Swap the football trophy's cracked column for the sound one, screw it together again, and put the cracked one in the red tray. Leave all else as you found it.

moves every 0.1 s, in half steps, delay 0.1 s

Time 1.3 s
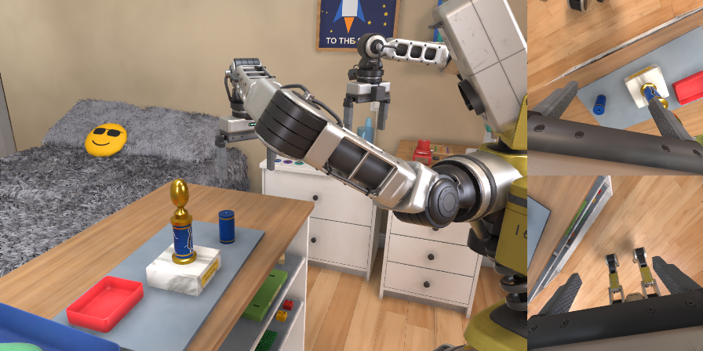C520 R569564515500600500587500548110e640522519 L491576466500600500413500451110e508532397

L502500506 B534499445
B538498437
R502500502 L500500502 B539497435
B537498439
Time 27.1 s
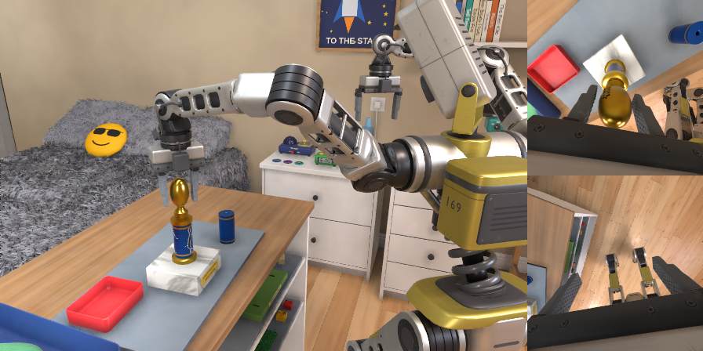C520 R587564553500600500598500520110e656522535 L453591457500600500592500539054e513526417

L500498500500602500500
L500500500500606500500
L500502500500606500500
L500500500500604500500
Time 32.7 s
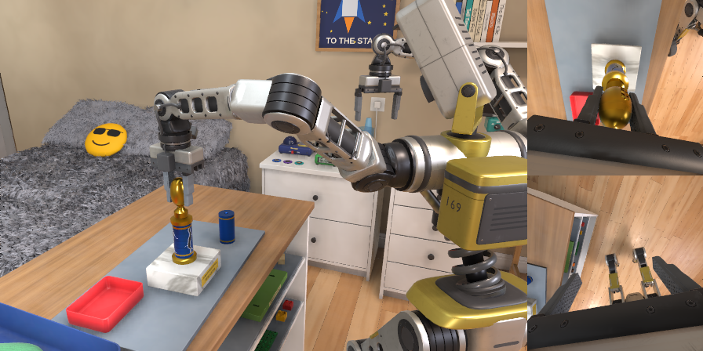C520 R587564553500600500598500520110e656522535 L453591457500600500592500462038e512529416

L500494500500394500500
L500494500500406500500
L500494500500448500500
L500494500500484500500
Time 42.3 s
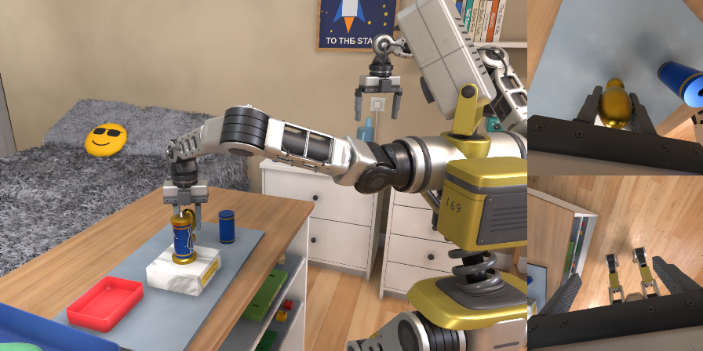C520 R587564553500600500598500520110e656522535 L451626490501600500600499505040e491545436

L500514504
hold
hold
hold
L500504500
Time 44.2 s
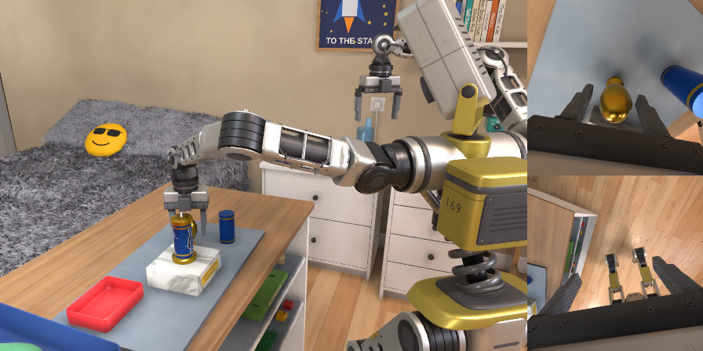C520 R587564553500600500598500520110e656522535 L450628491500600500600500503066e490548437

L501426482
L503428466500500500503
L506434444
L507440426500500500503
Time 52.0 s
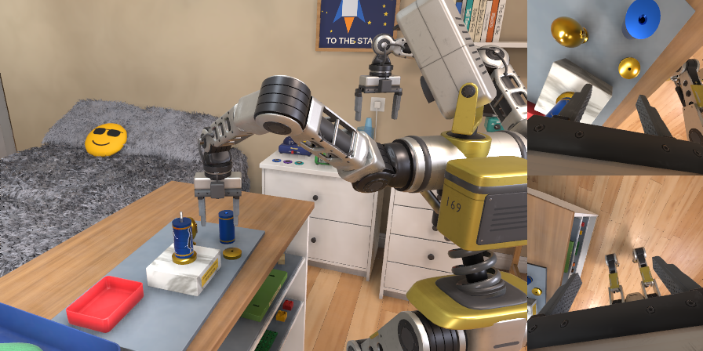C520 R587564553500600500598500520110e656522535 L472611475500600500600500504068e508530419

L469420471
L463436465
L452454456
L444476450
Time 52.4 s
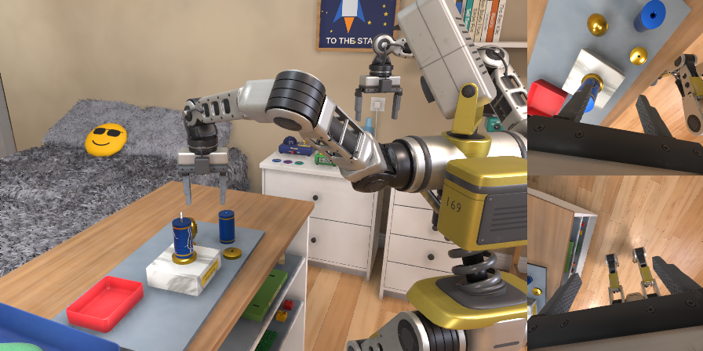C520 R587564553500600500598500520110e656522535 L463594466500600500600500504068e513528415

L444494448498500500500
L459500461
L475500475
L488500488
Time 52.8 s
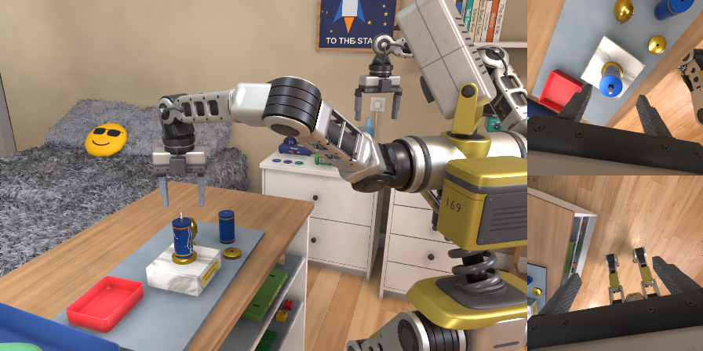C520 R587564553500600500598500520110e656522535 L454593457500600500600500504068e512530415

hold
hold
hold
L500510500
L500522500
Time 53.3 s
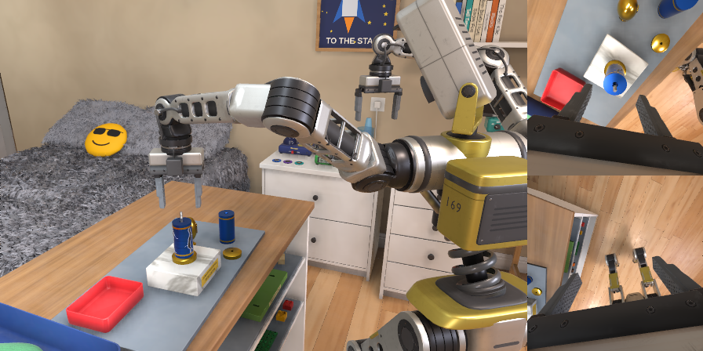C520 R587564553500600500598500520110e656522535 L453594457500600500600500504068e511530415

L500540502
L500554502
L500560500
L500558500
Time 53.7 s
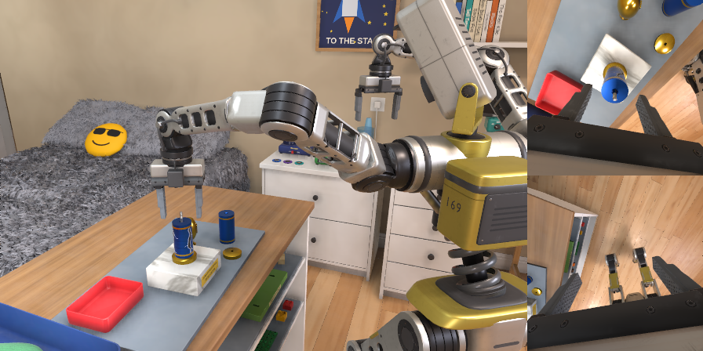C520 R587564553500600500598500520110e656522535 L453602457500600500600500504068e510532415

L500544500
L500526500
L502512500
hold
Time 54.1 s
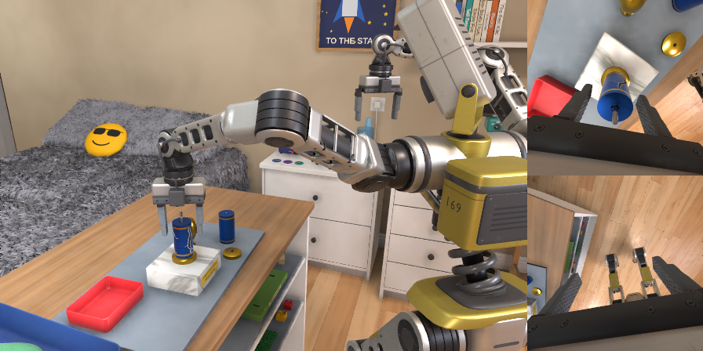C520 R587564553500600500598500520110e656522535 L453612457500600500600500504068e508535415

hold
L498500500500500500460
L500500500500500500460
L500500500500500500460
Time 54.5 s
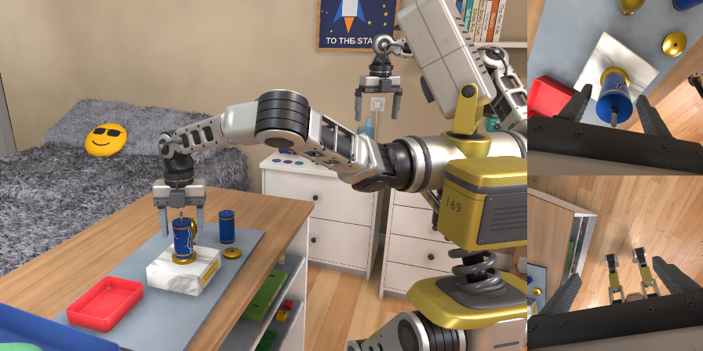C520 R587564553500600500598500520110e656522535 L453612457500600500600500504044e508535415

L500500500500500500490
L500500500500500500490
L500500500500500500490
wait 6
L500488500
L500472500
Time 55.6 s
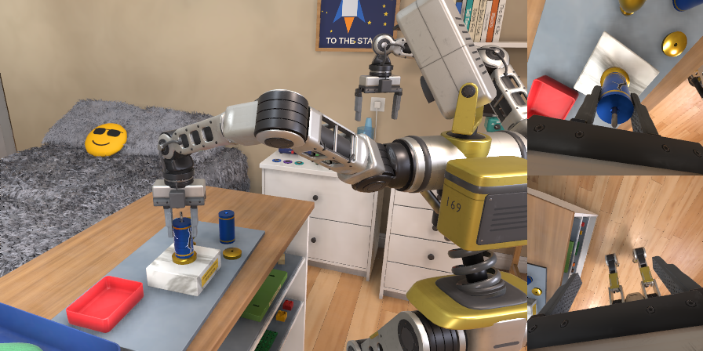C520 R587564553500600500598500520110e656522535 L453612457500600500600500504042e508535415

L500452500
L500434500
L500424500
L500420500
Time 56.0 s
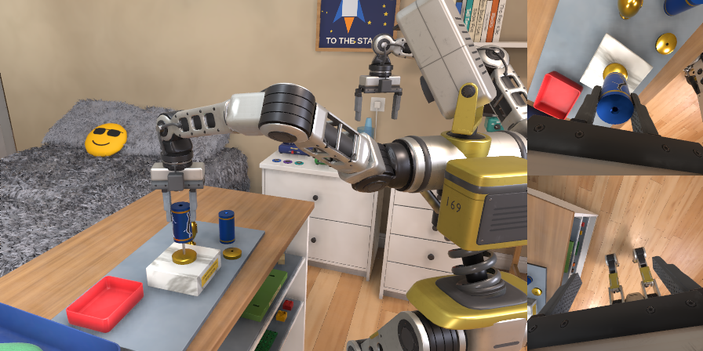C520 R587564553500600500598500520110e656522535 L453600457499600500600501504042e510532415

L500420500
L498422498e504498500
L492434492e494512496
L483454483
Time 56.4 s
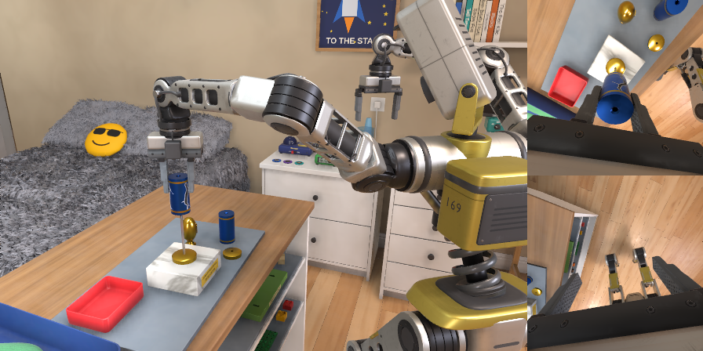C520 R587564553500600500598500520110e656522535 L453582457499600500600501504042e512529415

L467488467
L452518454
L444544448
L444560448
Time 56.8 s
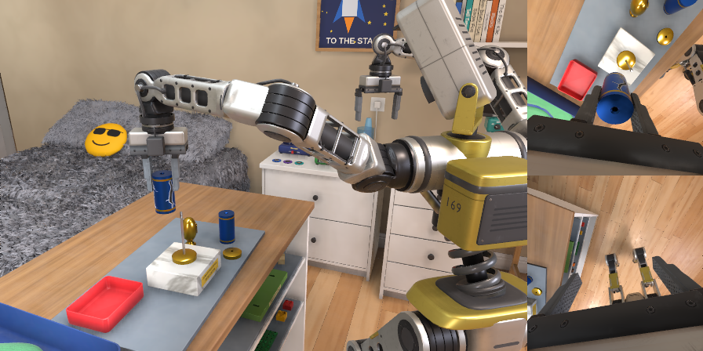C520 R587564553500600500598500520110e656522535 L445582449500600500600500504042e509533415

L446568448
L448572448
L446574448500502500500
L446572450
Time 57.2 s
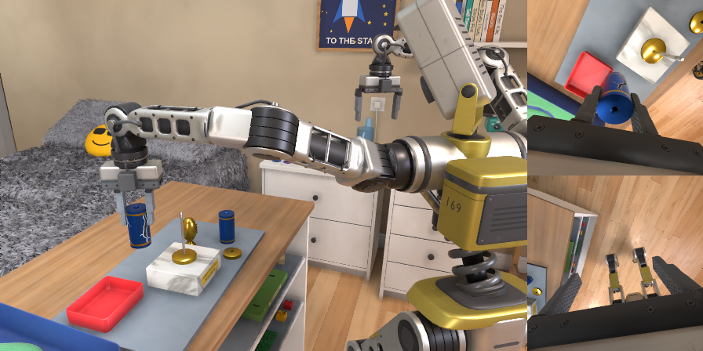C520 R587564553500600500598500520110e656522535 L432599436501600500600499503042e501544417

L448570452
L454562456
L467546465
L477528479
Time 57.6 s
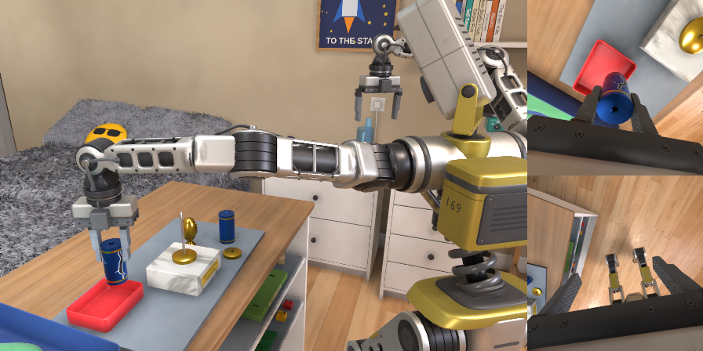C520 R587564553500600500598500520110e656522535 L423611427501600500600499503042e495552421

L490512490
L498504498
hold
hold
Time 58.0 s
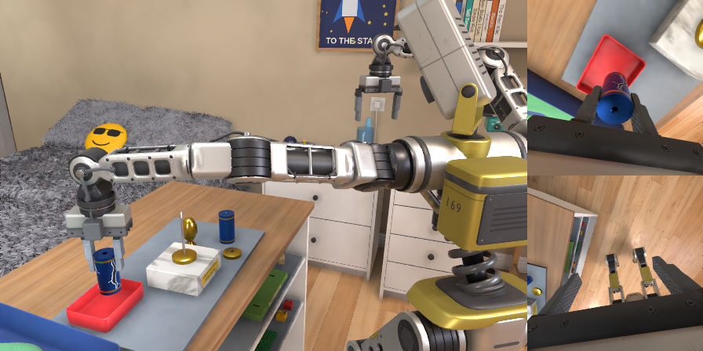C520 R587564553500600500598500520110e656522535 L421614425500600500600500503042e493556424

L498500504
L496500508
L494500510500498500500
L494502510
L496516506
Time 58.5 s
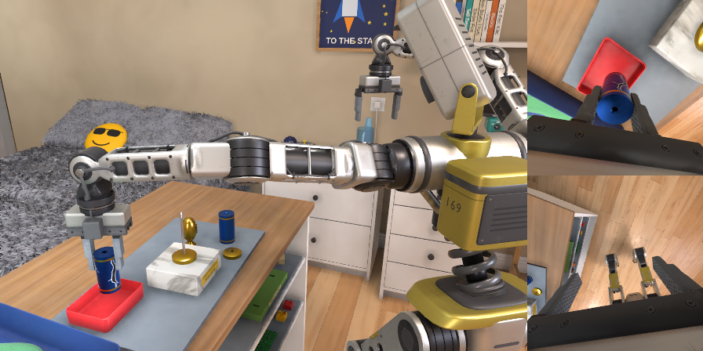C520 R587564553500600500598500520110e656522535 L420614427500600500600500504042e492556425

L500532502
L500546502
L500552500
L500542500
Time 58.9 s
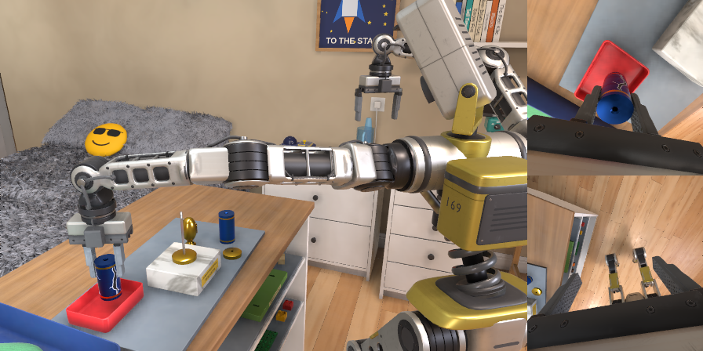C520 R587564553500600500598500520110e656522535 L420622428500600500600500504042e491560426

L500522500500500500525
L500508500
hold
hold
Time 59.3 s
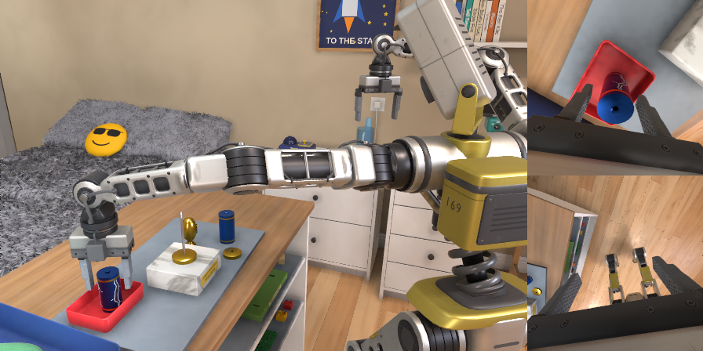C520 R587564553500600500598500520110e656522535 L420626427500600500600500504067e491561426

hold
hold
L500486500
L500470500
L502448500
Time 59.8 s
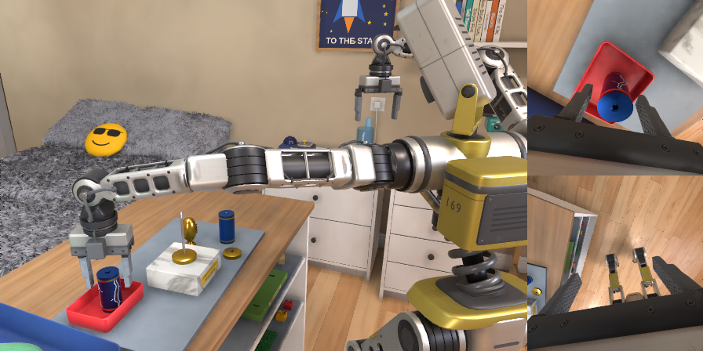C520 R587564553500600500598500520110e656522535 L419623428500600500600500504067e491560426

L504430504500502500500
L515426522500504500500
L529432539500506500500e525448479
L544440557500508500500
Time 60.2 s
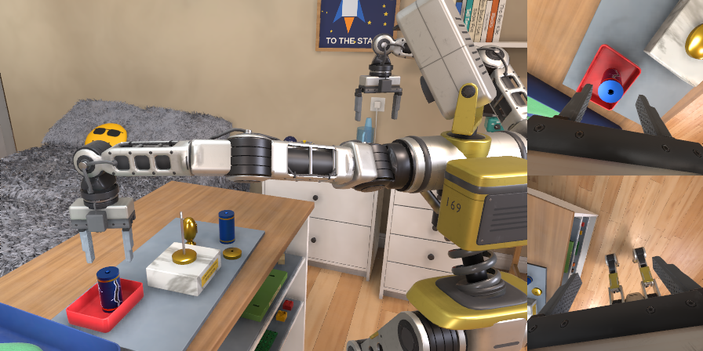C520 R587564553500600500598500520110e656522535 L423608432500600500600500501067e495552423

L552446570500510500500
L557450578500512500500
L559450578500512498500
L559450578502512498500
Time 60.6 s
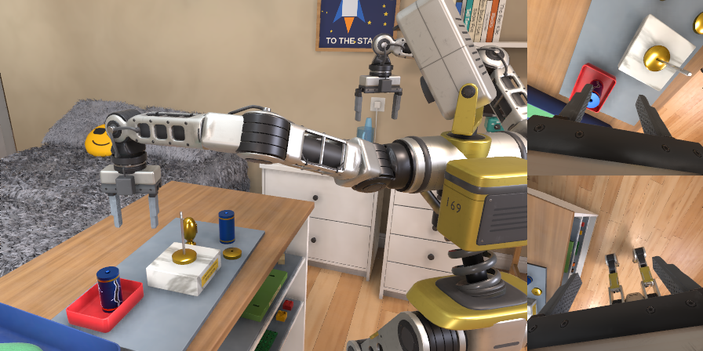C520 R587564553500600500598500520110e656522535 L433598446499600499600501494067e500544419

L559454578502512498500
L557468578502512500500
L557486576502512500500
L555514574500512498500
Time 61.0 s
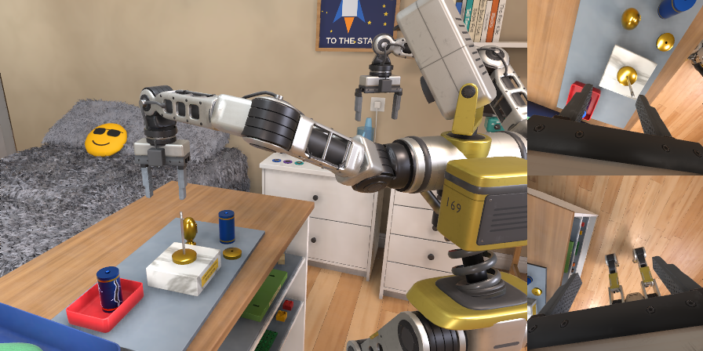C520 R587564553500600500598500520110e656522535 L446589463499600500599501485067e503538419

L555538574500512498500
L555552576502512498500
L555554576502512500500
L555556576500512500500
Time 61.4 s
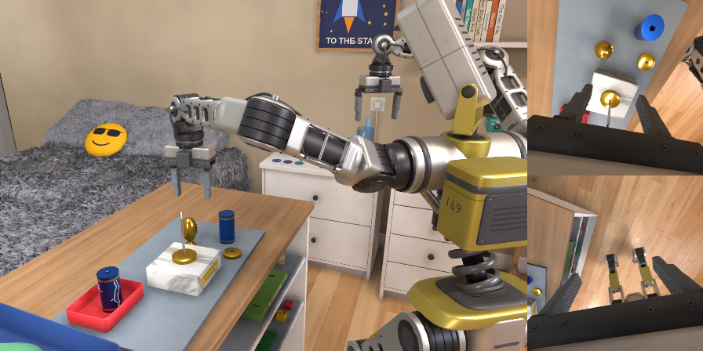C520 R587564553500600500598500520110e656522535 L460599482500600500597500474067e500539422

L555558574500512500500
L554554570502510500500
L550548564502510498500
L536536549500508498500
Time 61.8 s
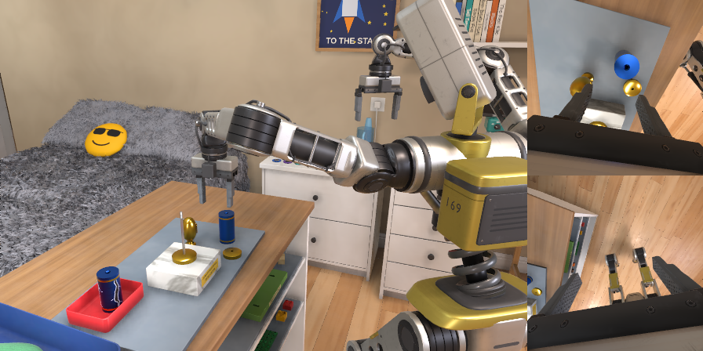C520 R587564553500600500598500520110e656522535 L470610495499600500595500468067e495543428

L521524529500504500500
L510510514
L504502504502502500500
hold
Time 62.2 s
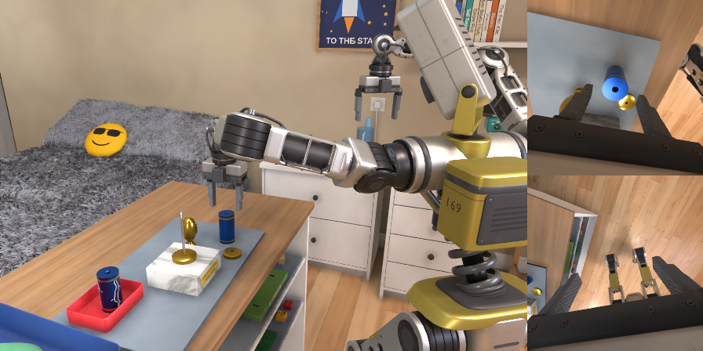C520 R587564553500600500598500520110e656522535 L475614501500600500593500464067e492547432

hold
L498506500
L498516500
L500530500
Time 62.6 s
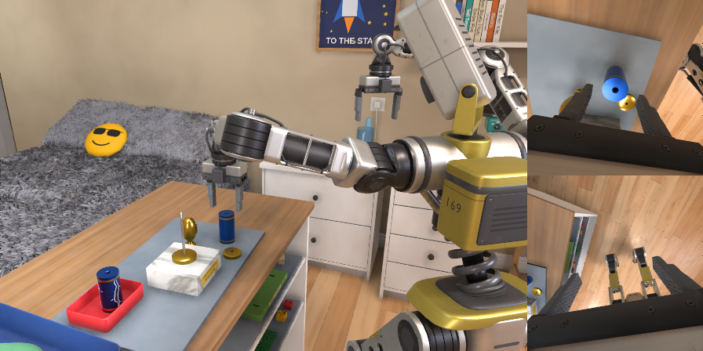C520 R587564553500600500598500520110e656522535 L475615501500600500593500464067e492547432

L500540500
L500544500
L500542500
L500532500
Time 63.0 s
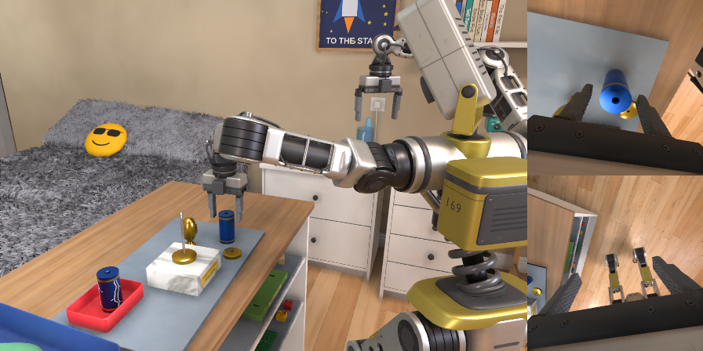C520 R587564553500600500598500520110e656522535 L475624501500600500593500464067e491549433

L500520500
hold
L500502500
L500500500500500500460
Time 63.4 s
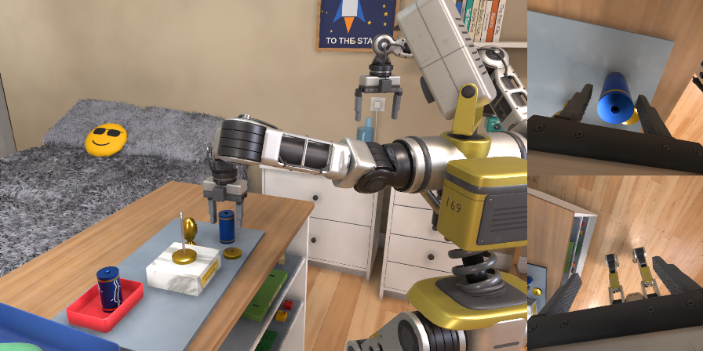C520 R587564553500600500598500520110e656522535 L475627501500600500593500464067e490550434

L500500500500500500460
L500500500500500500460
L500500500500500500460
L500500500500500500490
L500500500500500500490
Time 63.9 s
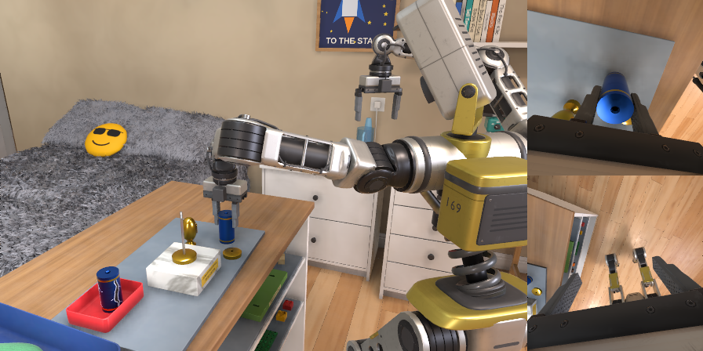C520 R587564553500600500598500520110e656522535 L475627501500600500593500464043e490550434

L500500500500500500490
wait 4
L500492498
L498480494500498500500
L491460484500494500500
L485444470500490500500
L479430457500488500500
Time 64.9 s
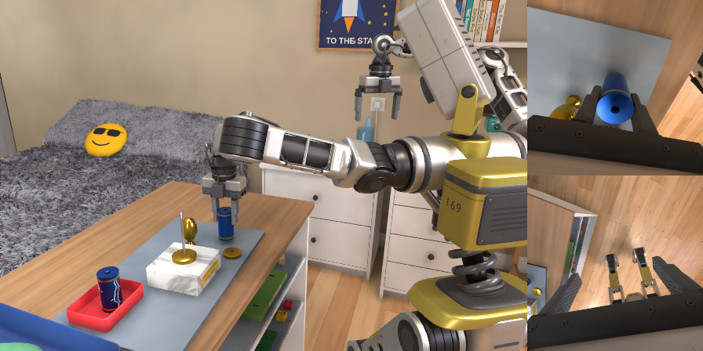C520 R587564553500600500598500520110e656522535 L473621499500600500594500467043e493545431

L476424447500486500500
L474422445500484500500
L474422445498484500500
L474422445498484500500
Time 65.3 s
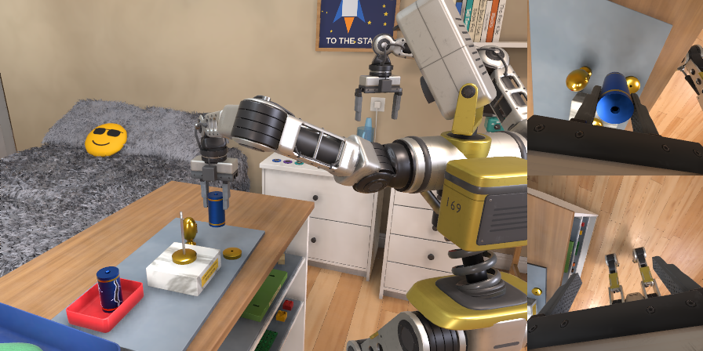C520 R587564553500600500598500520110e656522535 L469607489500600500597500476043e499539424

L474422445500484500500
L474422445500484500500
L472424443500484500500
L472438441500484500500
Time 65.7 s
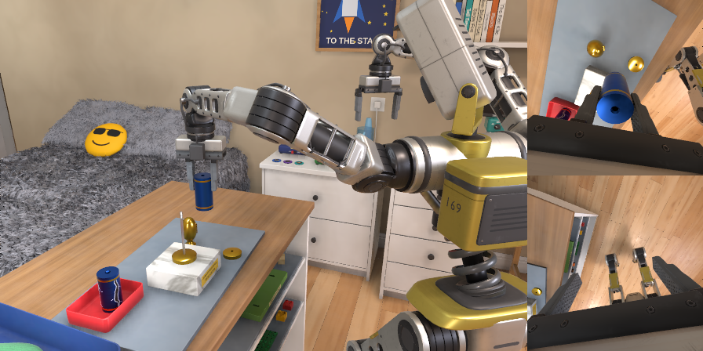C520 R587564553500600500598500520110e656522535 L462587475500600500599500490043e507533418

L472456437498486500500
L470484437498486500500
L470508441500488500500
L479516459500492500500
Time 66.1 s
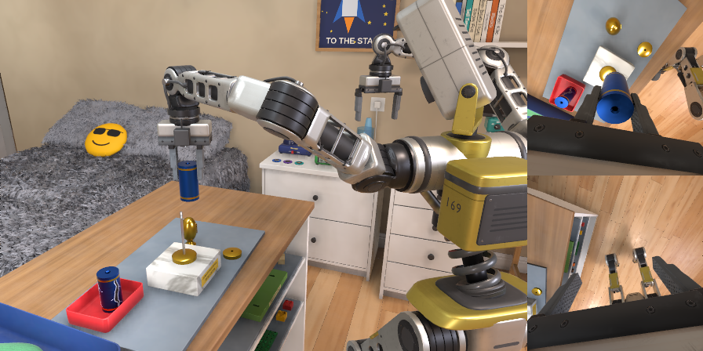C520 R587564553500600500598500520110e656522535 L457580463500600500600500500043e510532415

L489514478
hold
L500502498
hold
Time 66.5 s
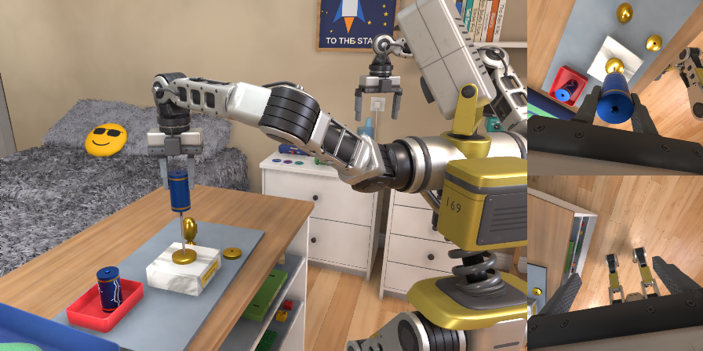C520 R587564553500600500598500520110e656522535 L454582457500600500600500503043e511533413

hold
hold
L500504502
L500508502
L498508500
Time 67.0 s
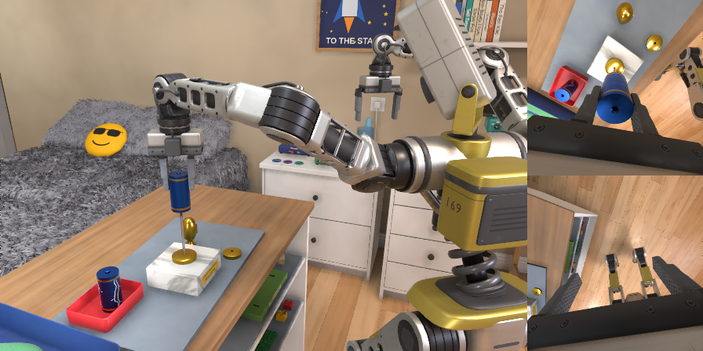C520 R587564553500600500598500520110e656522535 L454583457500600500600500503043e511533413

L498508500
L500508500
L500508500
L500508500
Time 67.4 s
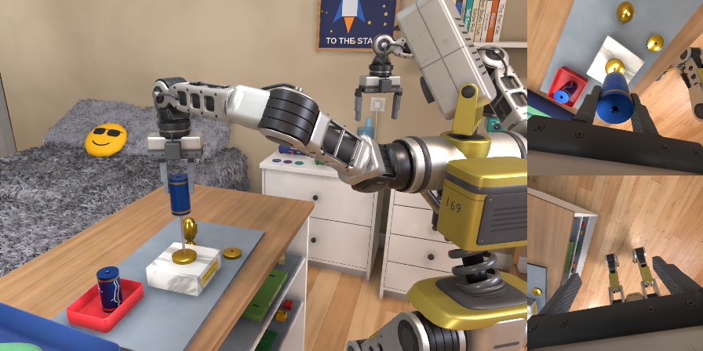C520 R587564553500600500598500520110e656522535 L453585457500600500600500503043e510534413

L500508500
hold
hold
hold
L500514500
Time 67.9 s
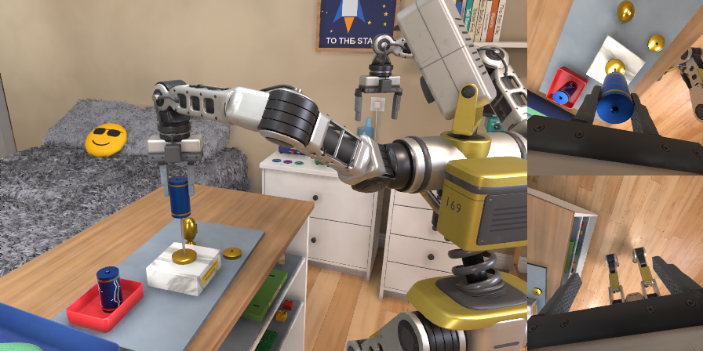C520 R587564553500600500598500520110e656522535 L453586457500600500600500503043e510534413

L500530500
L500548500
L500560500
L500566500
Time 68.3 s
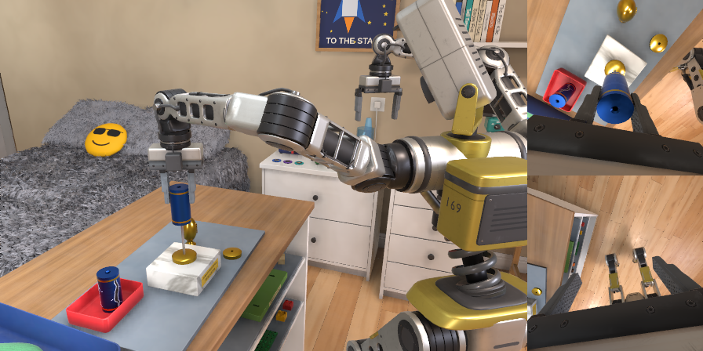C520 R587564553500600500598500520110e656522535 L453594457500600500600500503043e509537412

L500564500
L502560500
L502552500
L500534500
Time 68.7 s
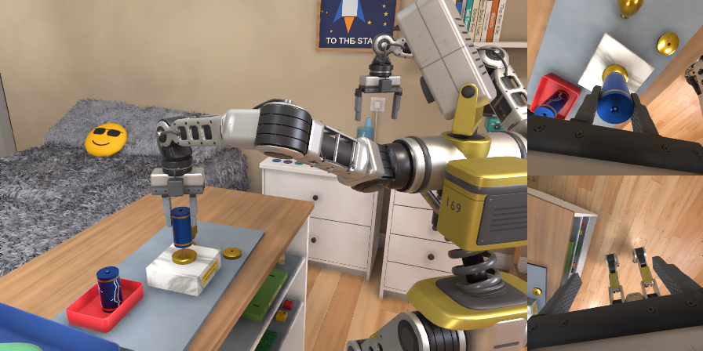C520 R587564553500600500598500520110e656522535 L453607457500600500600500503043e508540411

L500518500500500500525
L500508500
hold
hold
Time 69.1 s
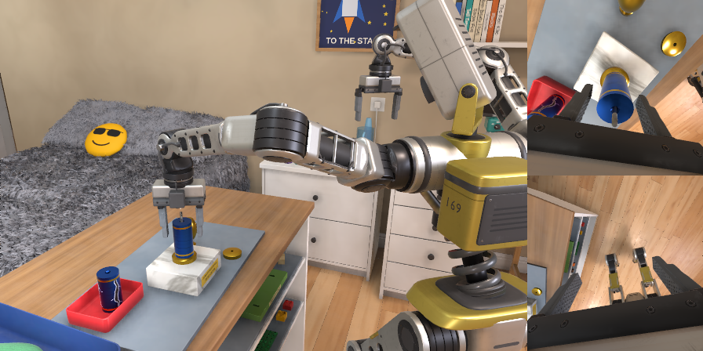C520 R587564553500600500598500520110e656522535 L453612457500600500600500503068e507541412

hold
hold
L500488500
L500472500
L500448500
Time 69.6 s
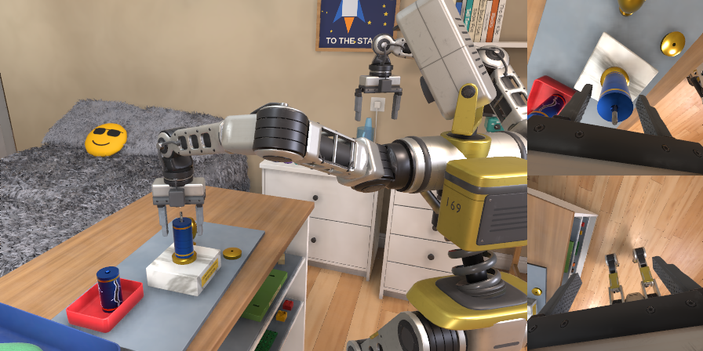C520 R587564553500600500598500520110e656522535 L453609457500600500600500503068e508540411

L502432502500500500503
L512430512
L525442523
L543466541
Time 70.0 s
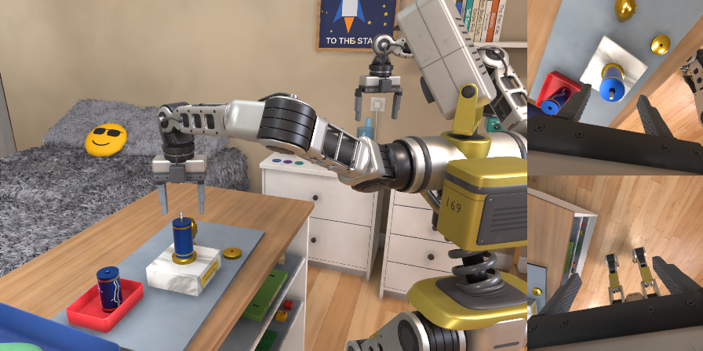C520 R587564553500600500598500520110e656522535 L455596459500600500600500503071e509537412

L556492552
L556524552
L548550546
L539572539
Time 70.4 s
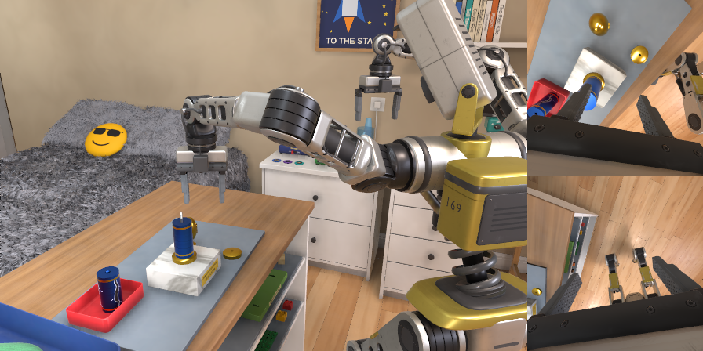C520 R587564553500600500598500520110e656522535 L468599470500600500600500504071e510534413

L533586533
L531592529
L531590527
L529586527
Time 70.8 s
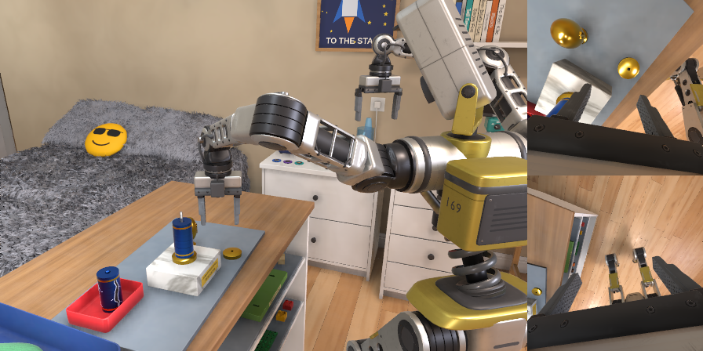C520 R587564553500600500598500520110e656522535 L475618477500600500600500504071e505537417

L527578525
L519558517
L512536512
L506516506
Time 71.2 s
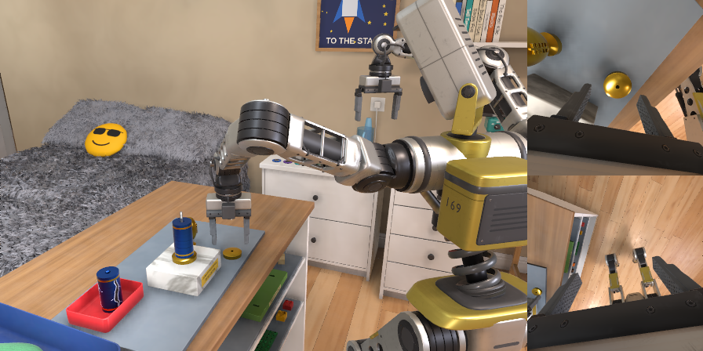C520 R587564553500600500598500520110e656522535 L479631481500600500600500504071e500540421

hold
hold
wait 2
L500506500
L500514500
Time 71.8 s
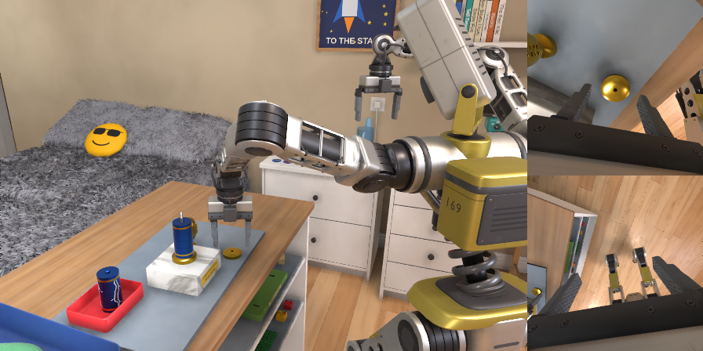C520 R587564553500600500598500520110e656522535 L479633482500600500600500503071e499541422

L500522500
L500528500
L500524500
L500516500
